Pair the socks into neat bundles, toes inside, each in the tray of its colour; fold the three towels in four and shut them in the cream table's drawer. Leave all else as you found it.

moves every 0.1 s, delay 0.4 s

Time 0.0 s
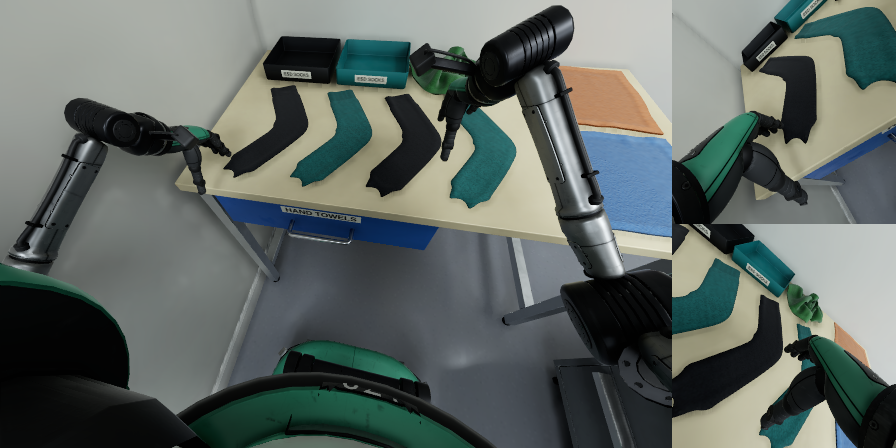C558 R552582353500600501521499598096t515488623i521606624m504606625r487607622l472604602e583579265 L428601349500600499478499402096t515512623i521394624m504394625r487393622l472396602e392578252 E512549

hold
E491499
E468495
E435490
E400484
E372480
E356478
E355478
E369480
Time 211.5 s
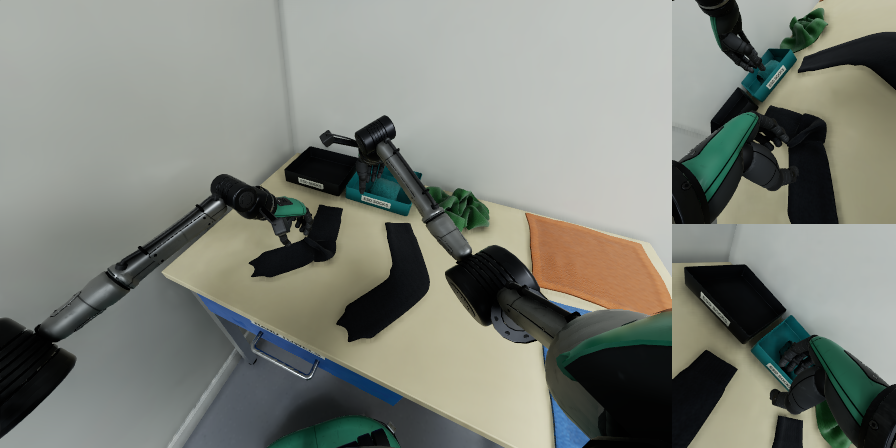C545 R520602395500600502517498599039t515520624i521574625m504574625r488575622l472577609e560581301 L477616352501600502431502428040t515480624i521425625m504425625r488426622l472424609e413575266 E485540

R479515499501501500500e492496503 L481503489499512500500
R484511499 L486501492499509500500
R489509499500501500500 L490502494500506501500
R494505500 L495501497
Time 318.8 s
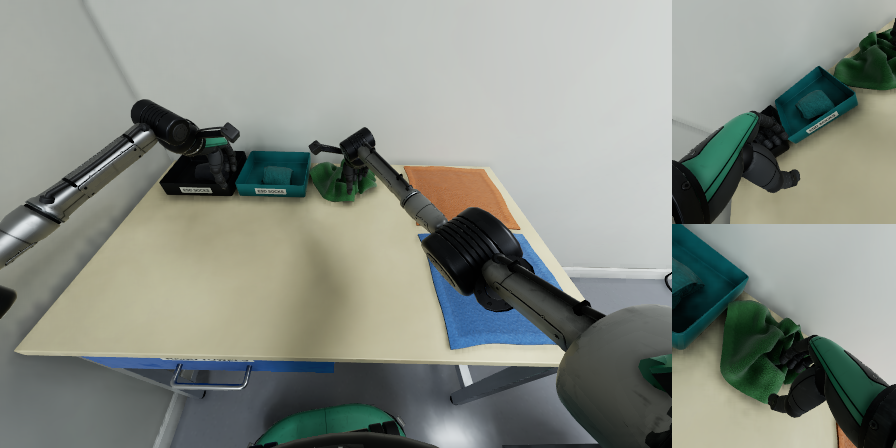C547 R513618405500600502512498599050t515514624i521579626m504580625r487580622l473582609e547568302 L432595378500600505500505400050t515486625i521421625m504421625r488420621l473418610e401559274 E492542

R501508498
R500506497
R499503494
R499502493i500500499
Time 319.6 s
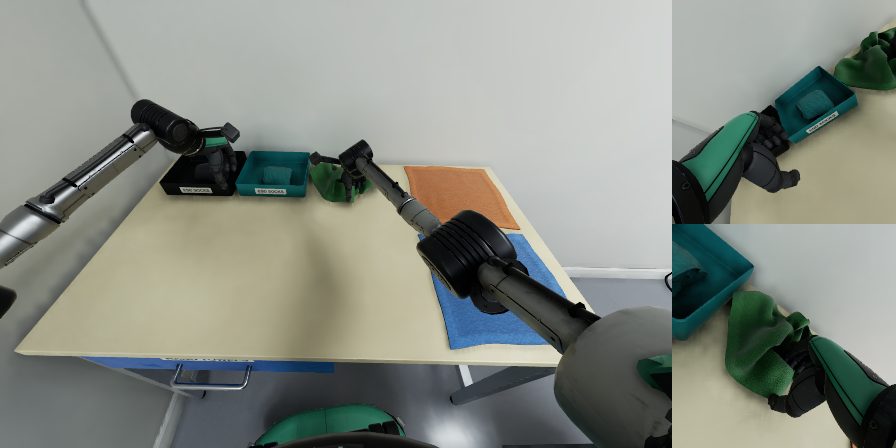C547 R512625404500600502512498599050t515514624i521580626m504580625r487580622l473582609e546570301 L432595378500600505500505400050t515486625i521421625m504421625r488420621l473418610e401559274 E492542

Ri500500501
hold
hold
Ri500499500
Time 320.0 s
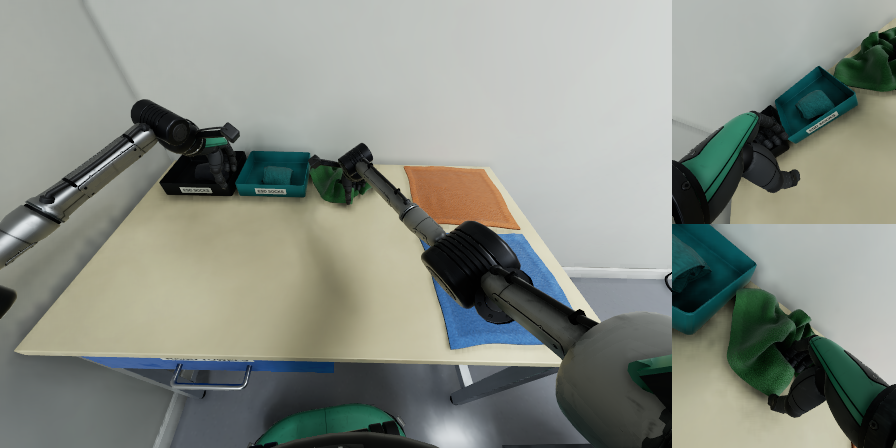C547 R512626401500600502512498599051t515514624i521580625m504580625r487580622l473582609e548573300 L432595378500600505500505400050t515486625i521421625m504421625r488420621l473418610e401559274 E492542

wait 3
Rt500505500i500495500m500495500r500495500l500496500
hold
Rt500505500i500494500m500495500r500495500l500496500
Rt500504500i500494500m500495500r500495500l500496500
Rt500504500i500494500m500495500r500495500l500496500
Rt500504500i500494500m500495500r500495500l500496500
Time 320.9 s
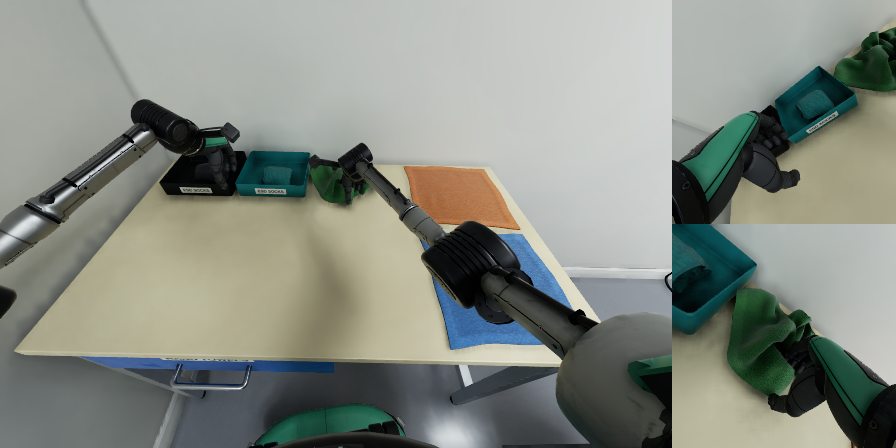C547 R512626401500600502512498599047t515516624i521577626m504577625r487577622l473580609e548573300 L432595378500600505500505400050t515486625i521421625m504421625r488420621l473418610e401559274 E492542

Rt500504500i500494500m500495500r500495500l500496500
Rt500504500i500494500m500495500r500495500l500496500
Rt500504500i500493500m500495500r500495500l500496500
Rt500505500i500493500m500495500r500495500l500495500
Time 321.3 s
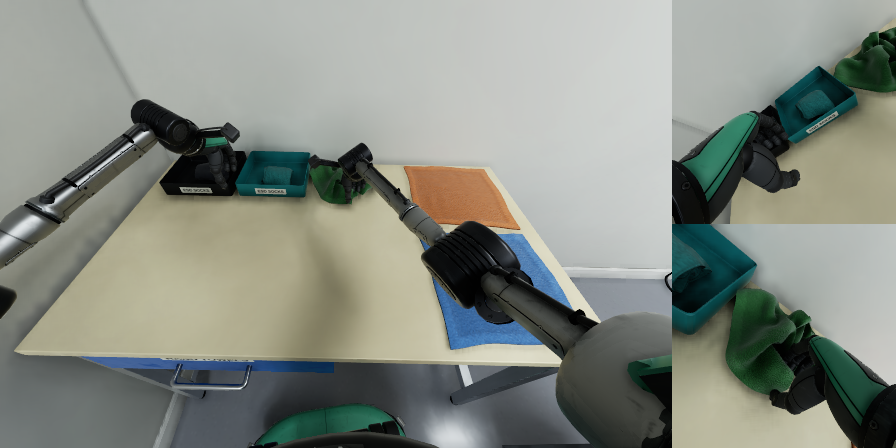C547 R512626401500600502512498599035t515521624i521570626m504571625r487571622l473575609e548573300 L432595378500600505500505400050t515486625i521421625m504421625r488420621l473418610e401559274 E492542

Rt500505500i500493500m500495500r500495500l500495500
Rt500505500i500493500m500495500r500495500l500495500
Rt500505500i500493499m500495500r500495500l500495500
Rt500505500i500492499m500495500r500495500l500495500
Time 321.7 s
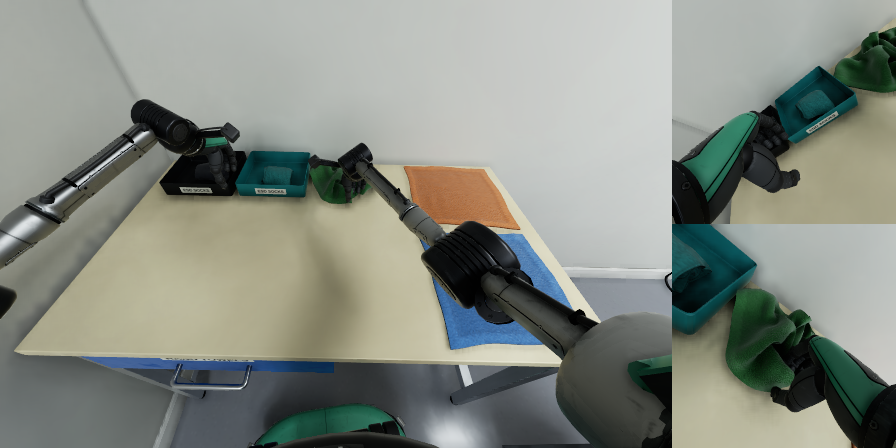C547 R512626401500600502512498599024t515525624i521563626m504565625r487565622l473570609e548573300 L432595378500600505500505400050t515486625i521421625m504421625r488420621l473418610e401559274 E492542

Rt500505500i500493499m500494500r500495500l500495500
Rt500505500i500494499m500494500r500495500l500495500
Rt500506500i500494499m500494500r500494500l500495500
Rt500508499m500494499r500494500l500495500
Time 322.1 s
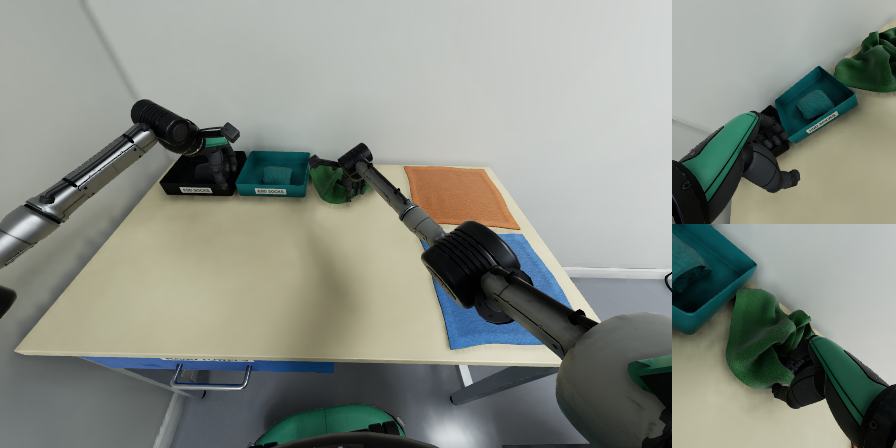C547 R512626401500600502512498599011t515531625i521555626m504559626r487559622l473564609e548573300 L432595378500600505500505400050t515486625i521421625m504421625r488420621l473418610e401559274 E492542

Rt500509499m500494499r500494500l500495500
Rt500511497i499494498m500498499l500493500
Rt502528490i498485494m501494497l500493500
Rt504542479i496477488m501490494
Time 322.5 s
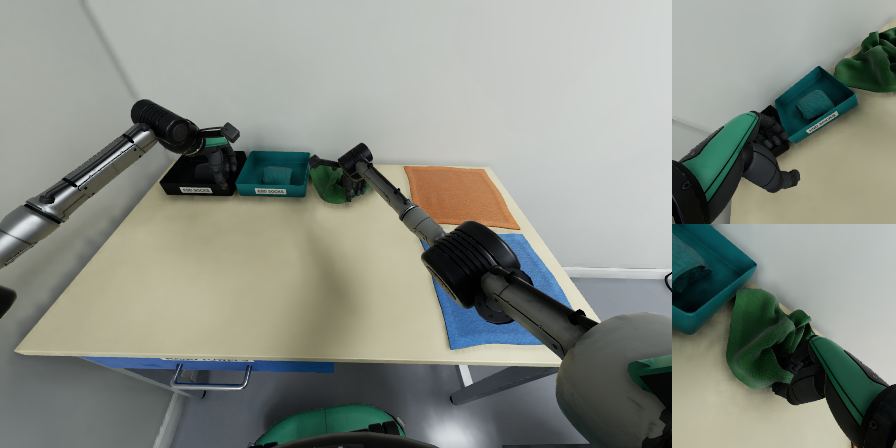C547 R512626401500600502512498599004t516533626i522552626m504552626r487552622l473558609e548573300 L432595378500600505500505400050t515486625i521421625m504421625r488420621l473418610e401559274 E492542

Rt505546474i494474486m501488493
R500499500i492477488
Ri494475487
Rt507543475
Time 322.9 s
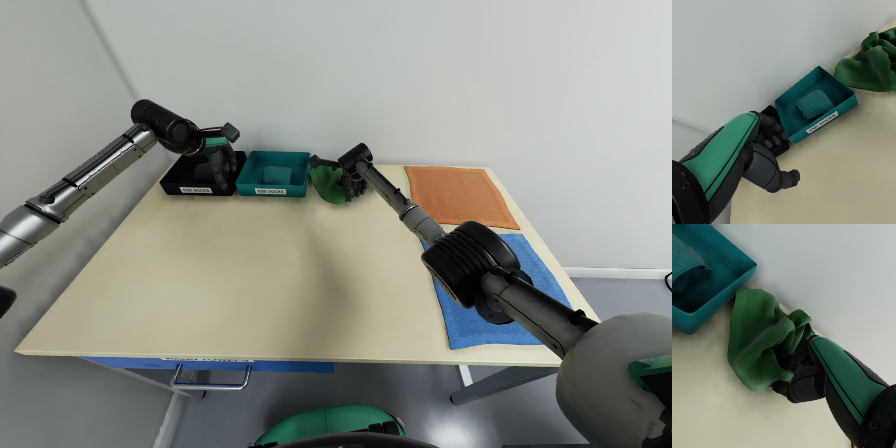C547 R512626401500600502512498599000t516535626i526550626m504550625r487548622l473550610e548573300 L432595378500600505500505400050t515486625i521421625m504421625r488420621l473418610e401559274 E492542

Ri496474486
R500499499t507544475
Rm500487493
hold
R501499500
hold
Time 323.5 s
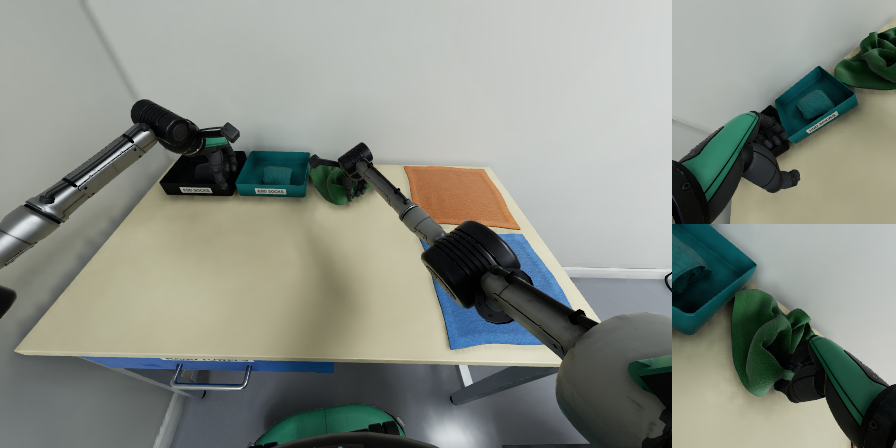C547 R512625401500600502512498599000t514537625i522551626m505550625r487548622l473549609e548573300 L432595378500600505500505400050t515486625i521421625m504421625r488420621l473418610e401559274 E492542

hold
R500499500
hold
hold
R500499499
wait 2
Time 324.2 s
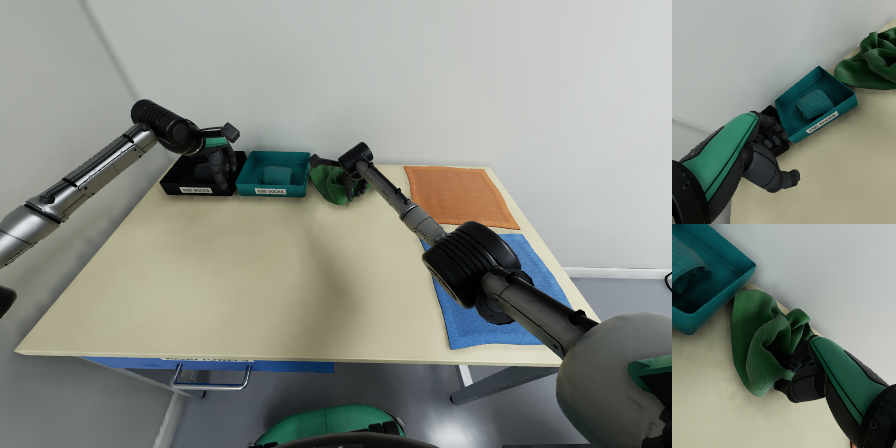C547 R512625401500600502512498599000t514537625i522551626m506550625r487548622l473549609e548573300 L432595378500600505500505400050t515486625i521421625m504421625r488420621l473418610e401559274 E492542

R500499500
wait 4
R500496499
R500492498
R500488497
R500485496
R499481494
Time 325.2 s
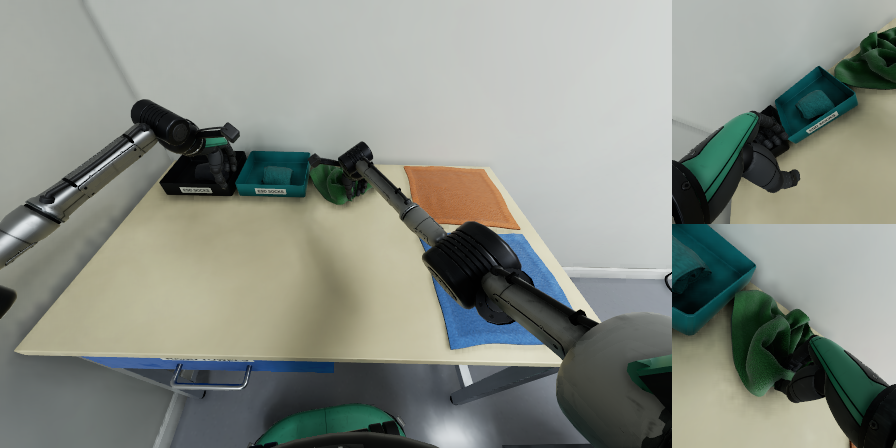C547 R512625401500600502512498599000t514537625i522551626m506550625r487548622l473549609e548573300 L432595378500600505500505400050t515486625i521421625m504421625r488420621l473418610e401559274 E492542

R498479492
R498479490
R499480489
R498482488
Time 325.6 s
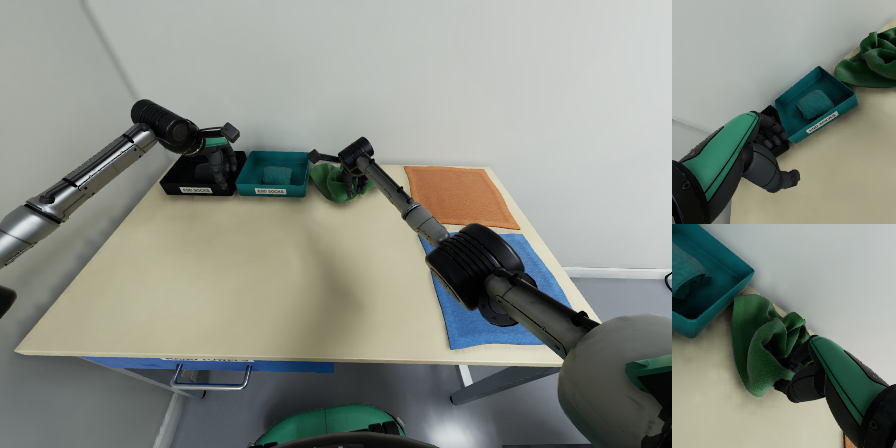C547 R512620400500600502512498599000t514537625i522551626m506550625r487548622l473549609e550574299 L432595378500600505500505400050t515486625i521421625m504421625r488420621l473418610e401559274 E492542

R498485488
R498489491
R499492494
R499496496
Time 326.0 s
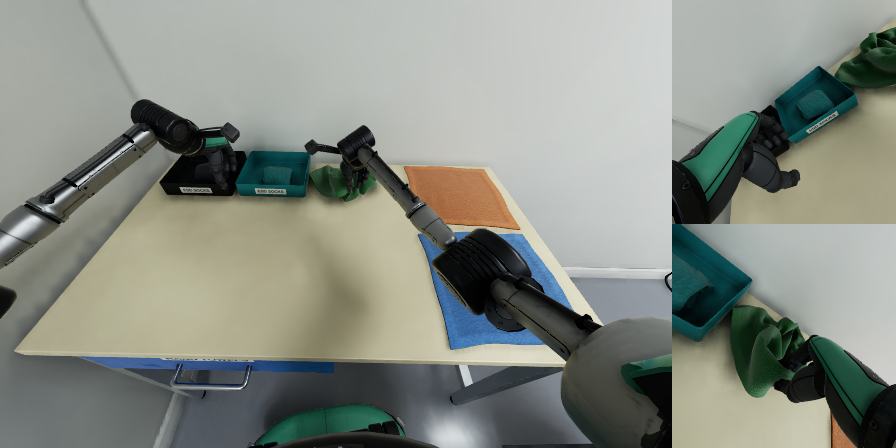C547 R512612397500600502512498599000t514537625i522551626m506550625r487548622l473549609e553575298 L432595378500600505500505400050t515486625i521421625m504421625r488420621l473418610e401559274 E492542

hold
hold
hold
R500495498e505499501
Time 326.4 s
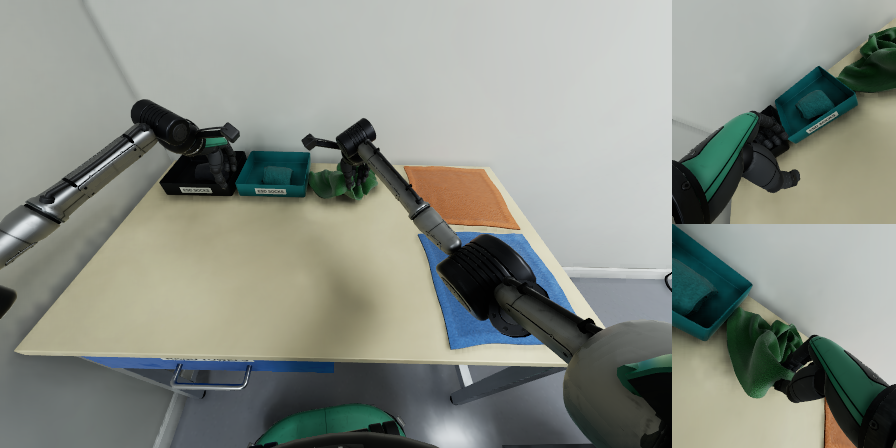C547 R511608393500600502512498599000t514537625i522551626m506550625r487548622l473549609e555577297 L432595379500600505500505400050t515486625i521421625m504421625r488420621l473418610e401559274 E492542

R500489495501500500500e508500500
R501482491503500500500e513500500
R501477488504499500500
R501471486504498499500
R501467485504498499500
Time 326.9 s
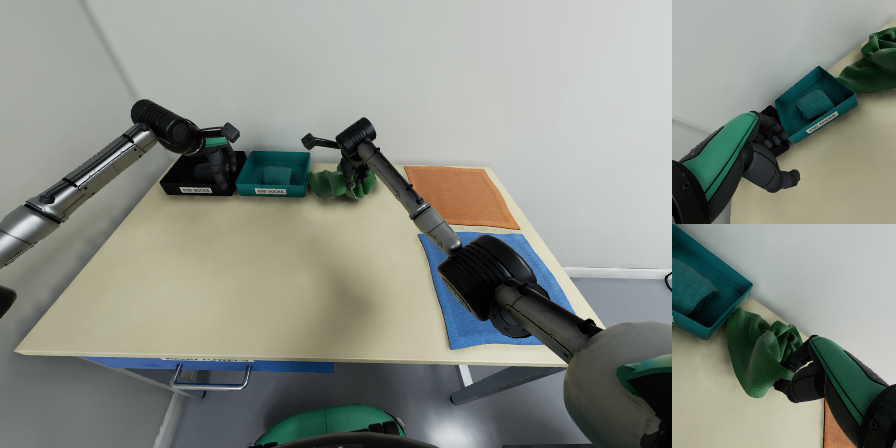C547 R511607392500600502512498599000t514537625i522551626m506550625r487548622l473549609e555577297 L432595378500600505500505400050t515486625i521421625m504421625r488420621l473418610e401559274 E492542

R501465484505498499500
R502465484505499500500
R502465484507498500500
R503465485508498499500
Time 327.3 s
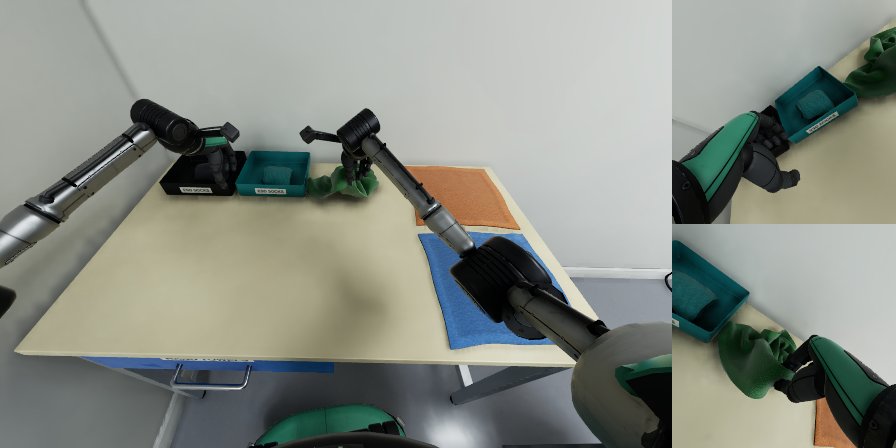C547 R511598388501600507511493599000t514537625i522551626m506550625r487548622l473549609e560578297 L432595378500600505500505400050t515486625i521421625m504421625r488420621l473418610e401559274 E492542

R503466484510498499500
R503465485510498499500e513498499
R503465485511498499500e513497499
R503464486511498499500e511496500
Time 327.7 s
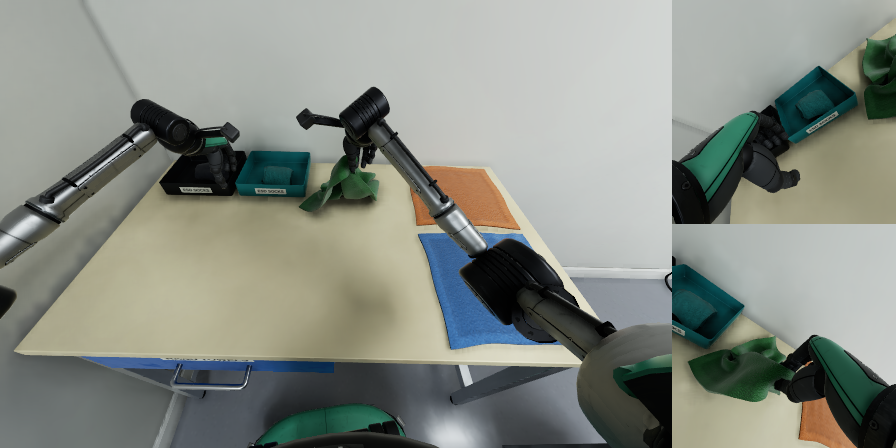C547 R512584382501599515509485598000t514537625i522551626m506550626r487548622l473549609e564578296 L432595378500600505500505400050t515486625i521421625m504421625r488420621l473418610e401559274 E492542

R502465486511498500500e509497500
R502465487510498500500
R501465488511498500500
R500464489513498499500
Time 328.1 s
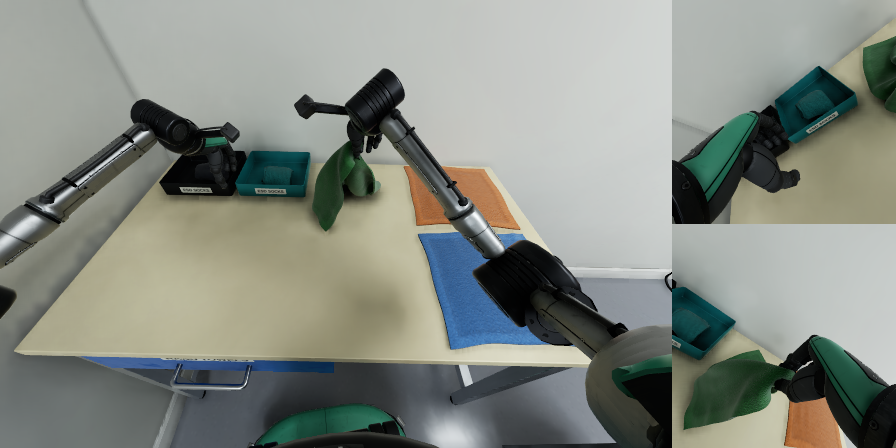C547 R513570376502596529506471595000t514538625i522552626m506551626r487548622l473549609e569578295 L432595378500600505500505400050t515486625i521421625m504421625r488420621l473418610e401559274 E492542

R500464489514497499500
R499465489514497500500
R500468491512498500500
R500472493511498500500t507542476
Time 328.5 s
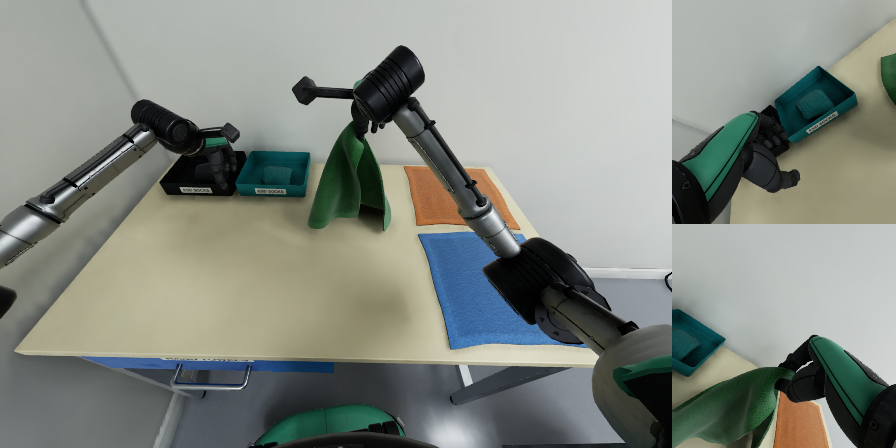C547 R514556372501590544503456590000t514538625i522552626m506551626r487548622l473549609e572576296 L432595378500600505500505400050t515486625i521421625m504421625r488420621l473418610e401559274 E492542

R500478495508498500500
R500485496506499500500
R500491498
R500496499502500500500
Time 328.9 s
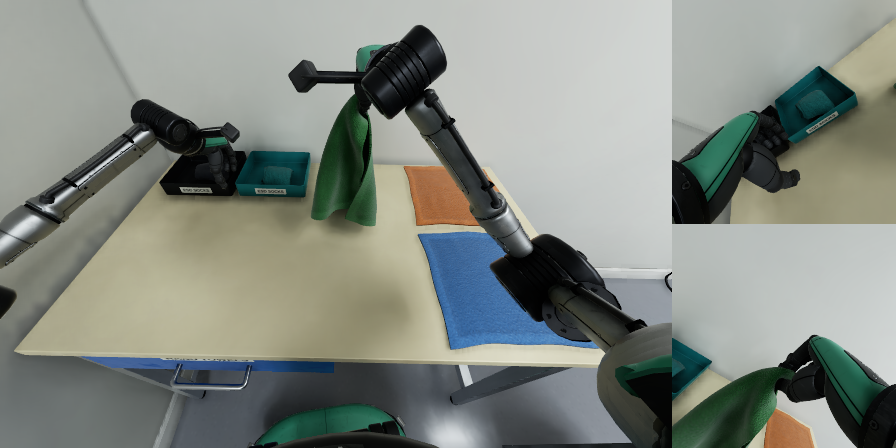C547 R514542368500580560500440580000t514538625i522552626m506551626r487548622l473549609e574575296 L432595379500600505500505400050t515486625i521421625m504421625r488420621l473418610e401559274 E492542

hold
R500500500
hold
hold
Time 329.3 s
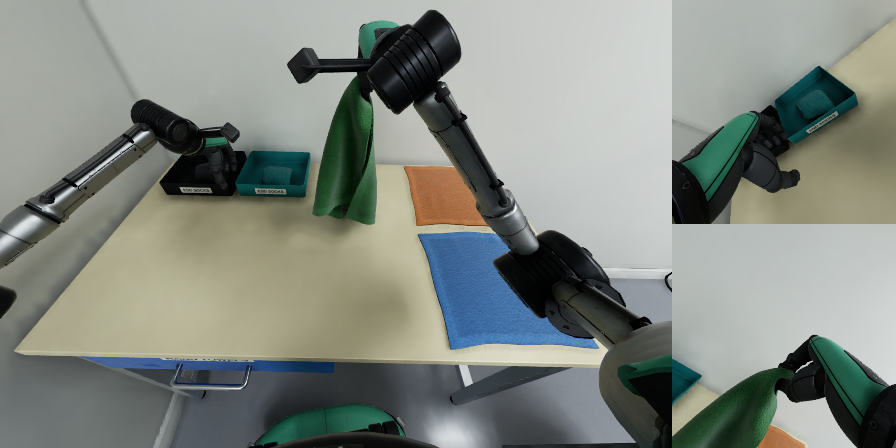C547 R514535367499575567499433575000t514538625i522552626m506551626r487548622l473549609e575574297 L432595378500600505500505400050t515486625i521421625m504421625r488420621l473418610e401559274 E492542

hold
hold
hold
hold
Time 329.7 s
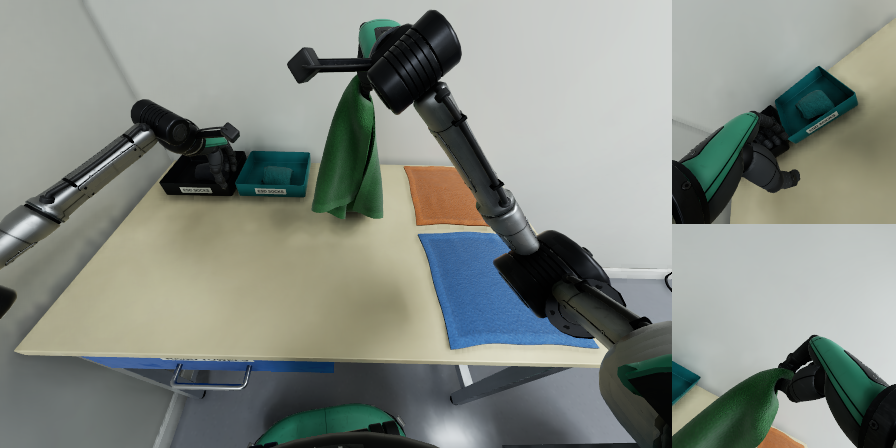C547 R514535367499574567499433574000t514538625i522552626m506551626r487548622l473549609e575574297 L432595378500600505500505400050t515486625i521421625m504421625r488420621l473418610e401559274 E492542

hold
hold
hold
hold
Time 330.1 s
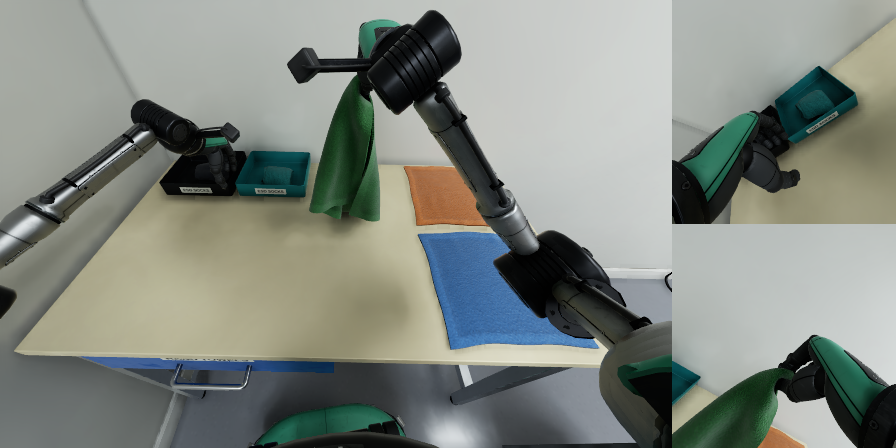C547 R514535367499574567499433574000t514538625i522552626m506551626r487548622l473549609e575574297 L432595378500600505500505400050t515486625i521421625m504421625r488420621l473418610e401559274 E492542

hold
hold
hold
hold
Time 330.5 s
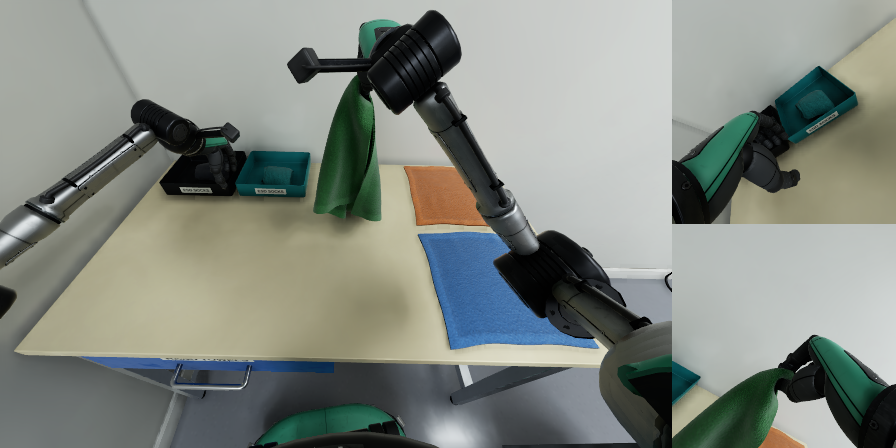C547 R514535367499574567499433574000t514538625i522552626m506551626r487548622l473549609e575574297 L432595378500600505500505400050t515486625i521421625m504421625r488420621l473418610e401559274 E492542

hold
hold
hold
hold
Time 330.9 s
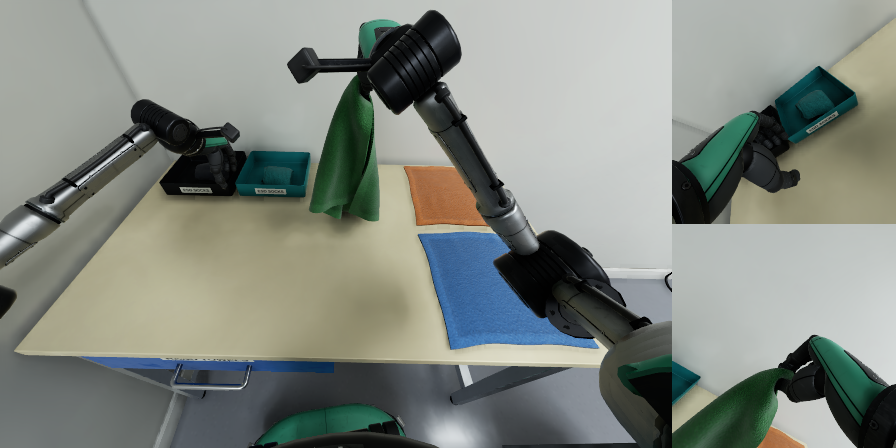C547 R514535367499574567499433574000t514538625i522552626m506551626r487548622l473549609e575574297 L432595378500600505500505400050t515486625i521421625m504421625r488420621l473418610e401559274 E492542

hold
hold
hold
hold
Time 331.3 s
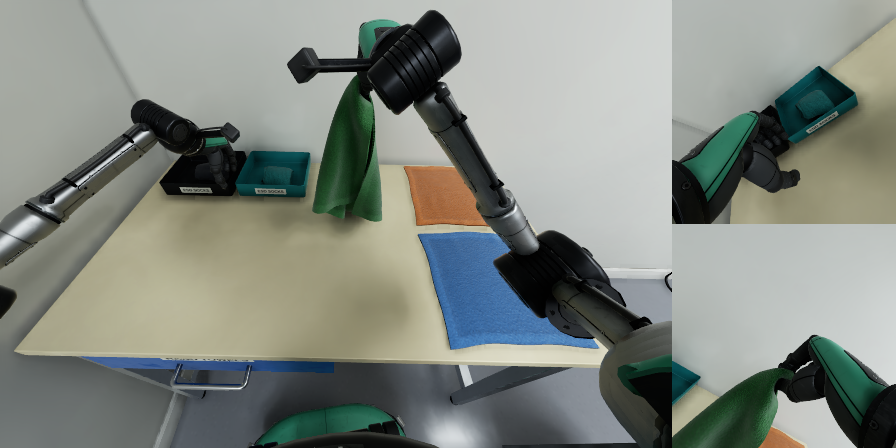C547 R514535367499574567499433574000t514538625i522552626m506551626r487548622l473549609e575574297 L432595378500600505500505400050t515486625i521421625m504421625r488420621l473418610e401559274 E492542

hold
hold
hold
hold
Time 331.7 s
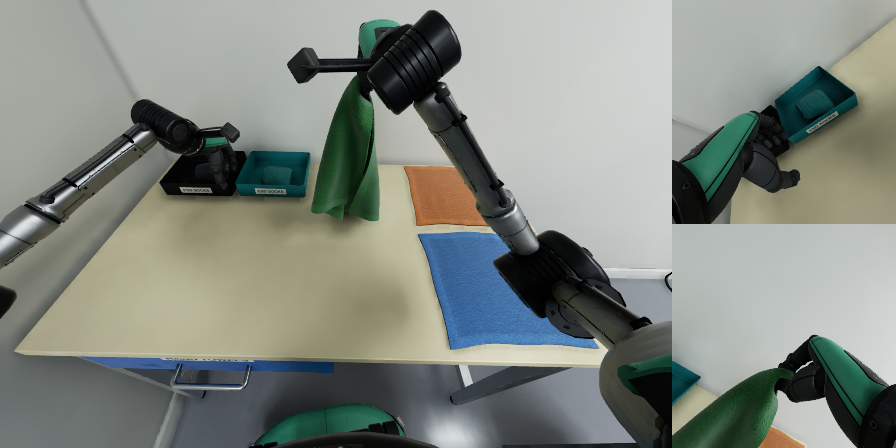C547 R514535367499574567499433574000t514538625i522552626m506551626r487548622l473549609e575574297 L432595378500600505500505400050t515486625i521421625m504421625r488420621l473418610e401559274 E492542

hold
hold
hold
hold
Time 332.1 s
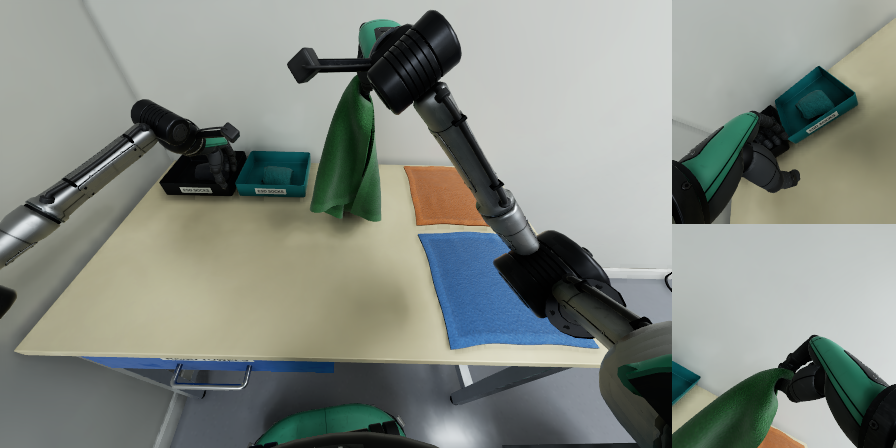C547 R514535367499574567499433574000t514538625i522552626m506551626r487548622l473549609e575574297 L432595378500600505500505400050t515486625i521421625m504421625r488420621l473418610e401559274 E492542

hold
hold
hold
hold
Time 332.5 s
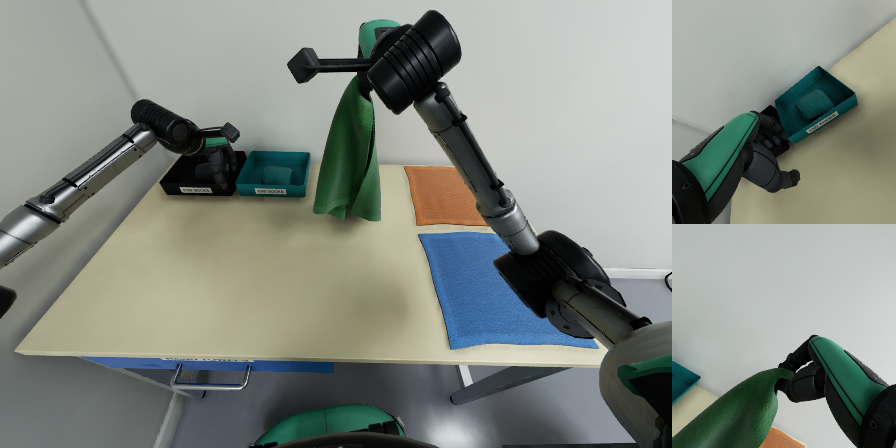C547 R514535367499574567499433574000t514538625i522552626m506551626r487548622l473549609e575574297 L432595378500600505500505400050t515486625i521421625m504421625r488420621l473418610e401559274 E492542

hold
hold
hold
hold
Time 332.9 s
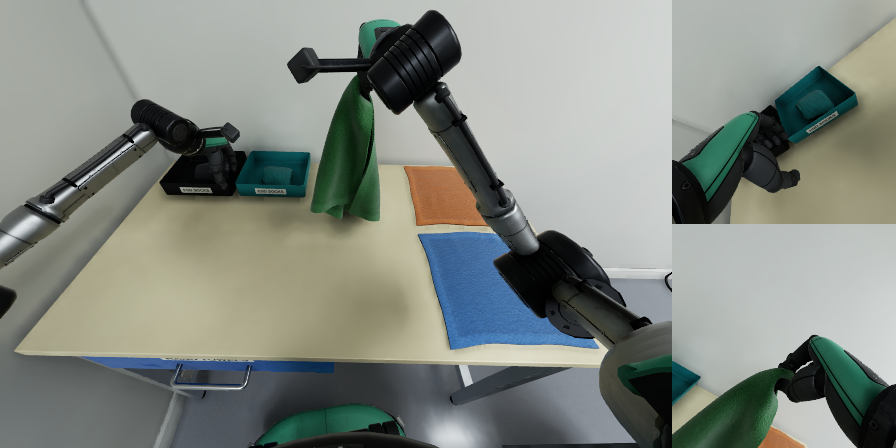C547 R514535367499574567499433574000t514538625i522552626m506551626r487548622l473549609e575574297 L432595378500600505500505400050t515486625i521421625m504421625r488420621l473418610e401559274 E492542

hold
hold
hold
hold
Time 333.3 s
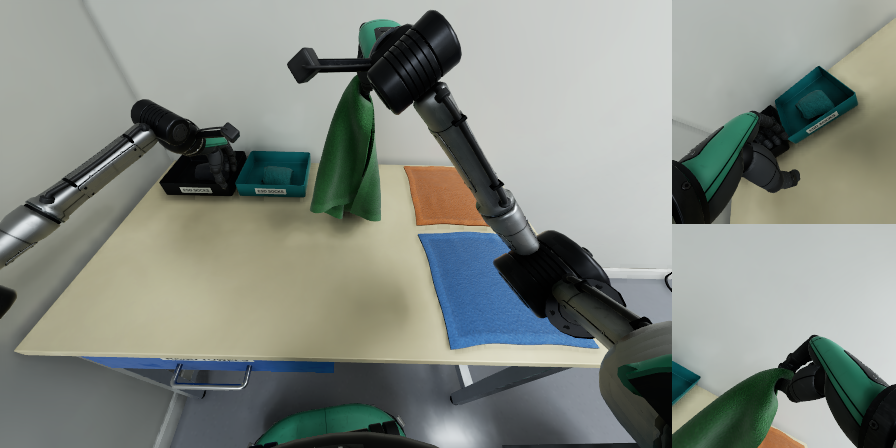C547 R514535367499574567499433574000t514538625i522552626m506551626r487548622l473549609e575574297 L432595378500600505500505400050t515486625i521421625m504421625r488420621l473418610e401559274 E492542

R500498500 L501498498500499498500
R500497500 L503497496500499495500
R500494500 L504496493500498491500
R500492499501500500500 L506495491500497488500
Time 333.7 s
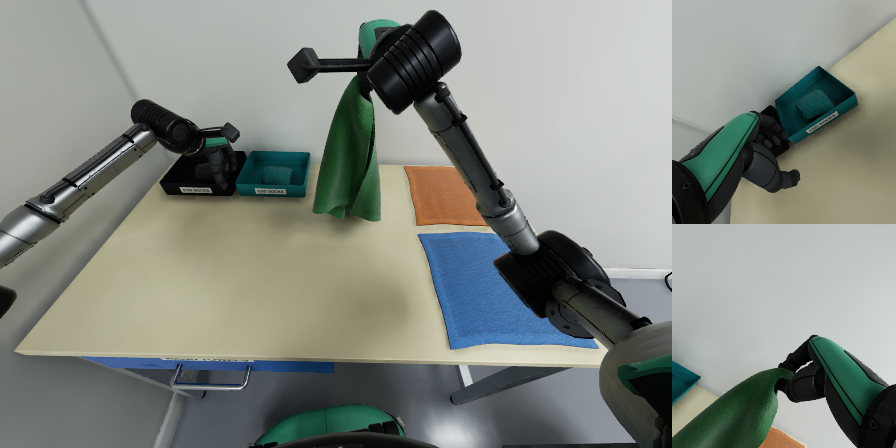C547 R514535367499574567499433574000t514538625i522552626m506551626r487548622l473549609e575574297 L432595378500600505500505400050t515486625i521421625m504421625r488420621l473418610e401559274 E492542

R500490499e501494504 L507493488500496485500
R500490499501500500500 L509492487500496484500
R500490500501500500500 L511493486500496483500
R500490500 L512493486500496482500
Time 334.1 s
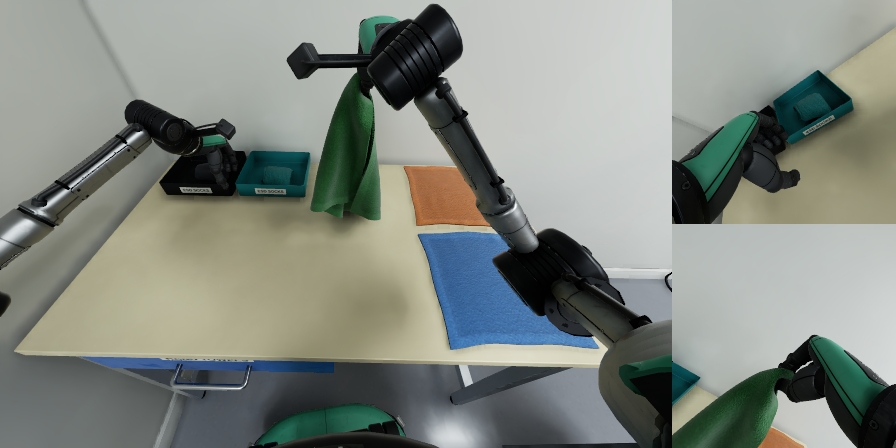C547 R514534367499574567499433574000t514538625i522552626m506551626r487548622l473549609e574573297 L434594377508599506503505400050t515486625i521421625m504421625r488420621l473418610e400560273 E492542

R500490500501500500500 L512494485500496482500
R500490499 L512494485500496482500
R500490499502500500500 L512495485500496483500
R500490499 L513495486500496483500
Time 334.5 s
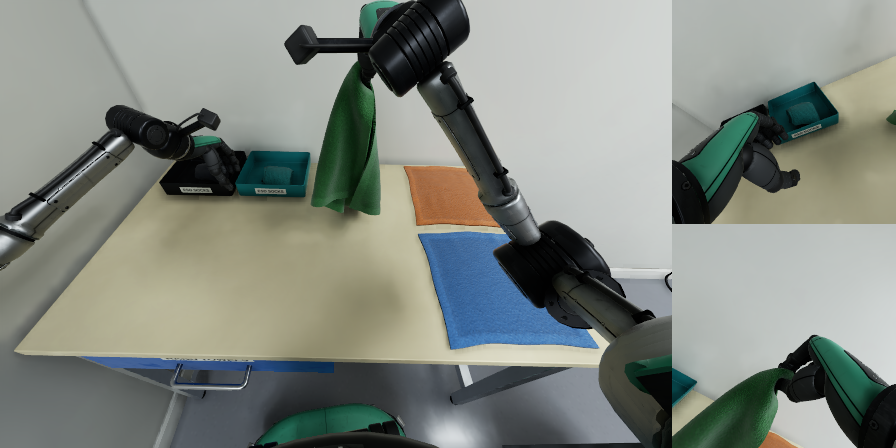C547 R514530367499573568499432573000t514538625i522552626m506551626r487548622l473549609e574571299 L439590372530595507510504401050t515486625i521421625m504421625r488420621l473418610e396563268 E492542

R500490500 L514496485502496483500
R500490500501500501500 L514496484503496483500e492508479
R500491499502500501500 L515496484504496483500e492508477
R500491499502500500500 L515496484505496483500
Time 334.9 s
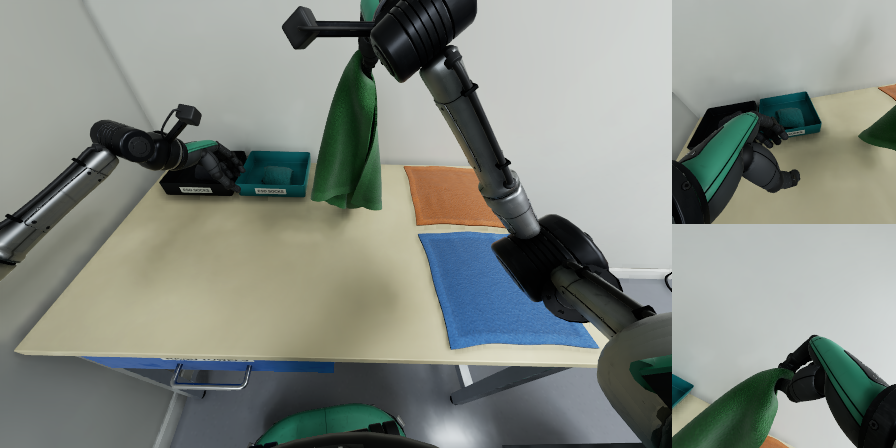C547 R514526367499572569499431572000t514538625i522552626m506551626r487548622l473549609e573569300 L444588366551585510516501401050t515486625i521421625m504421625r488420621l473418610e393566261 E492542

R500491499502500500500 L517497483505496483500
R500491500 L517497483504495483500
R500491500502500500500 L518497484504495483500
R501491500 L518498484504496483500
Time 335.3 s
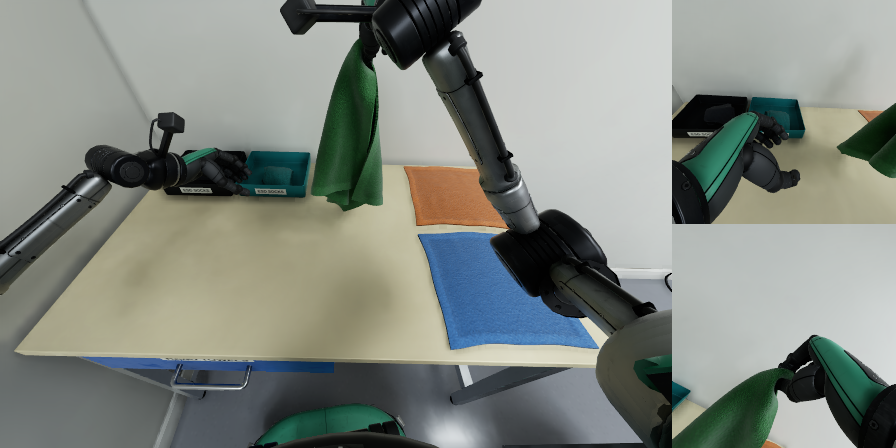C547 R514523367499571571499429571000t514538625i522552626m506551626r487548622l473549609e572568301 L451586360569571517522501403050t515486625i521421625m504421625r488420621l473418610e391570253 E492542

R500492499 L518498485504497485500
R500493499501500500500 L515499486504497487500
R500495500 L512499489503497490500
R500496500 L509500492502498492500
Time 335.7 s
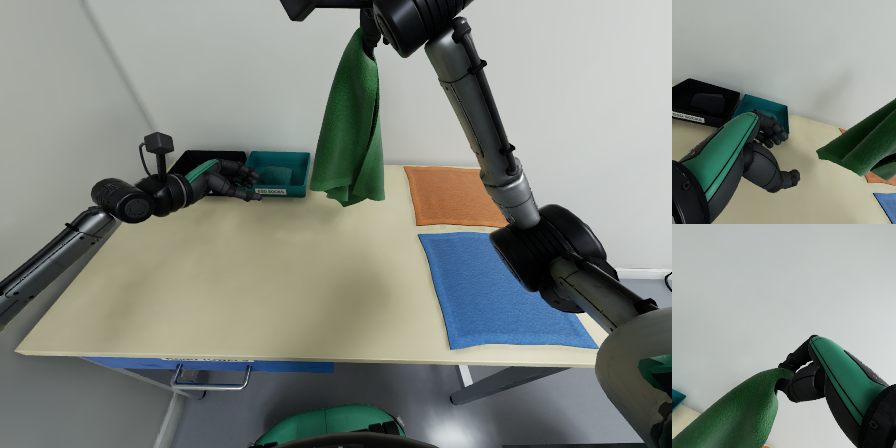C547 R514519367499569572499428569000t514538625i522552626m506551626r487548622l473549609e572566302 L458584354581552526529501404050t515486625i521421625m504421625r488420621l473418610e390575244 E492542

R500498500501500500500 L505499497
hold
hold
hold
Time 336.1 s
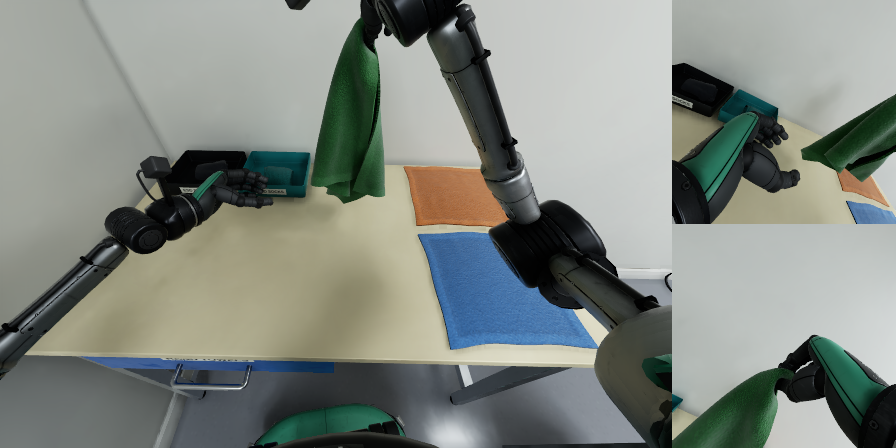C547 R514517367499569573499427569000t514538625i522552626m506551626r487548622l473549609e571565303 L464583349588536532534500406050t515486625i521421625m504421625r488420621l473418610e392581237 E492542

hold
hold
hold
R501499499
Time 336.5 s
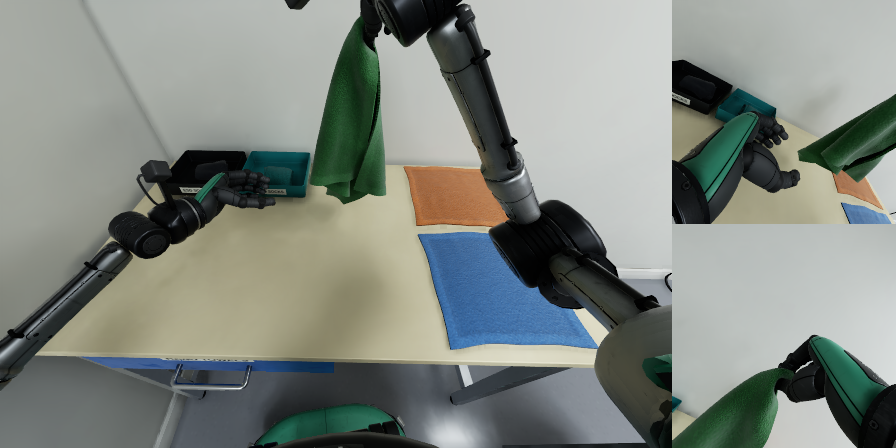C547 R514516367499568573499427568000t514538624i522552626m506551626r487548622l473549609e571565303 L465583349588534532534500406050t515486625i521421625m504421625r488420621l473418610e393583236 E492542

hold
hold
hold
hold
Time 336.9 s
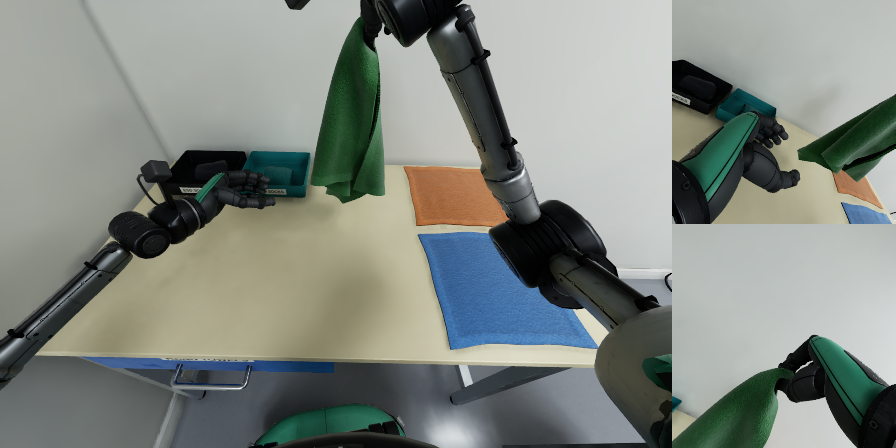C547 R514516367499568573499427568000t514538624i522552626m506552626r487548622l473549609e571565303 L465583349588534532534500406050t515486625i521421625m504421625r488420621l473418610e393583236 E492542

hold
hold
hold
hold
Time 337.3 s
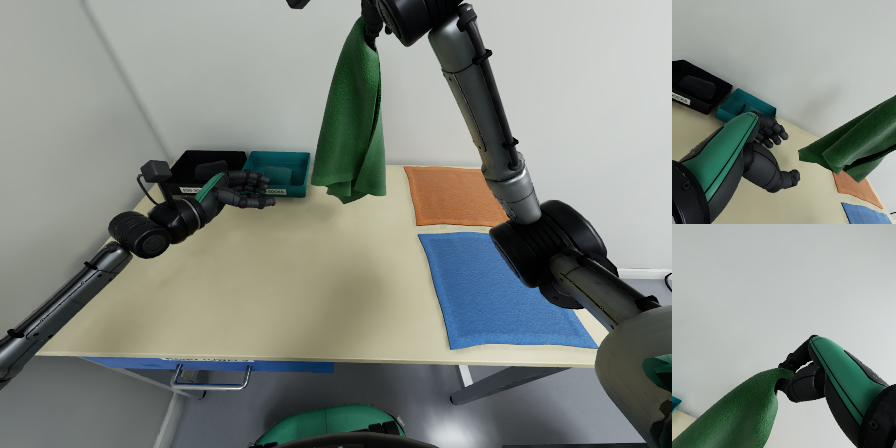C547 R514516367499568573499427568000t514538624i522552626m506551626r487548622l473549609e571565303 L465583349588534532534500406050t515486625i521421625m504421625r488420621l473418610e393583236 E492542

hold
hold
hold
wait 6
L502500497500499499500
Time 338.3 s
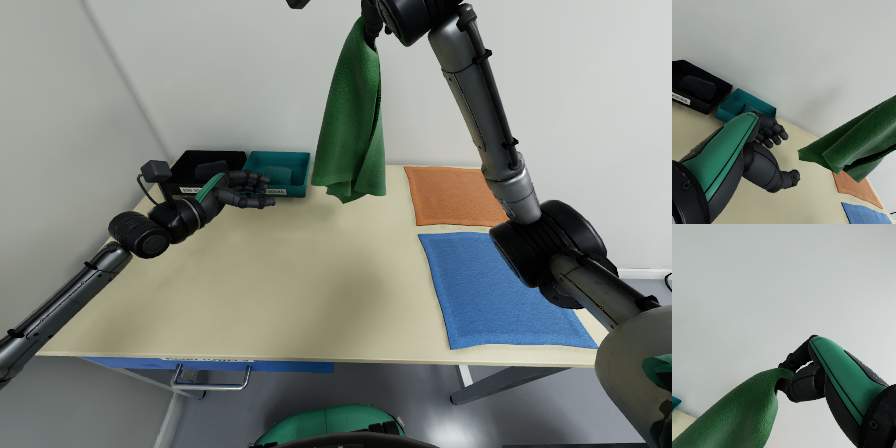C547 R514516367499568573499427568000t514538624i522552626m506551626r487548622l473549609e571565303 L465583349588534532534500406050t515486625i521421625m504421625r488420621l473418610e393583236 E492542

L504501495
L508502491501498498500
L510501490502497497500
L514503487502497496500
L515503487502497496500e516517487
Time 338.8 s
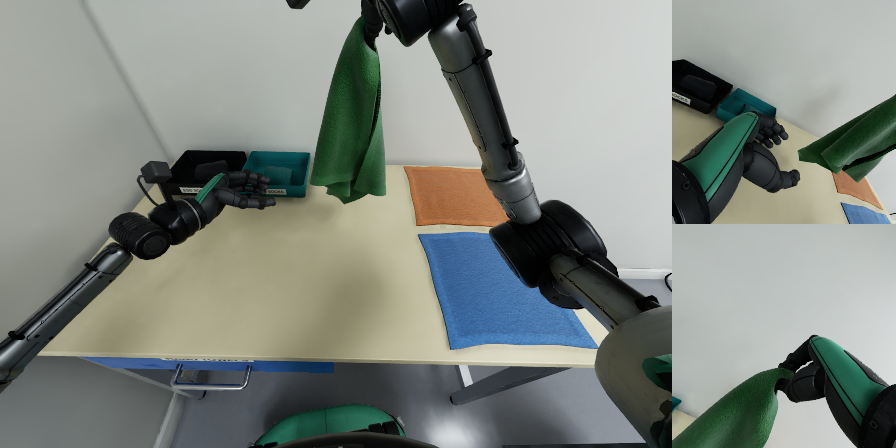C547 R514516367499568573499427568000t514538624i522552626m506551626r487548622l473549609e571565303 L466583348588534532535500406050t515486625i521421625m504421625r488420621l473418610e394583236 E492542

L517503487501497496500
L517502488501497496500
L517502489502496496500
L517503490502496496500
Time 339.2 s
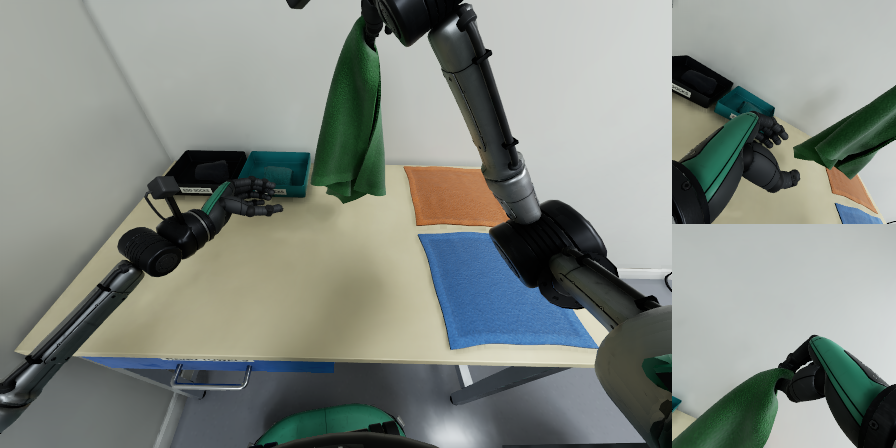C547 R514516367499568573499427568000t514538624i522552626m506552626r487548622l473549609e571565303 L470584344588530536538500407050t515486625i521421625m504421625r488420621l473418610e398588232 E492542

L518503492502497496500
L518502494502497496500
L518502495502497497500
L519502496501497497500
